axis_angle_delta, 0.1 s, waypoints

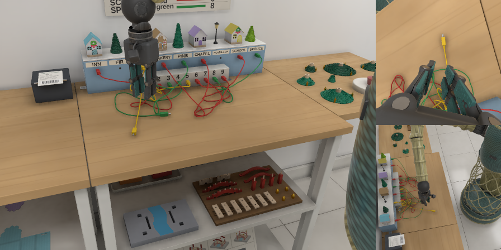R 740 -251 907, -1 -2 -100, 100 6 -1, 26. Camera 226 452 1299, 40 -76 -51, -88 -48 2

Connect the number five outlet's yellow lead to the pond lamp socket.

position: -0.1 5.1 -0.4; rotation: 0.04 0.01 1.00 24.5
